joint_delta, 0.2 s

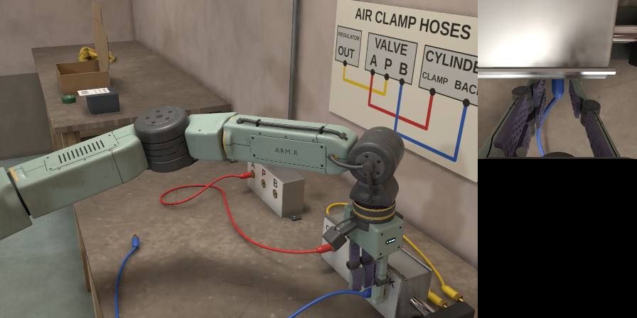R joints -9 103 92 63 -98 -91 -53, 837 -253 63, 9 0 -100, -2 -100 -1, 29. Torso joints 561. Base. Camera 371 -741 579, 38 83 -40, 91 -42 0

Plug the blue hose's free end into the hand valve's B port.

R487515485519495488482500 B500500500
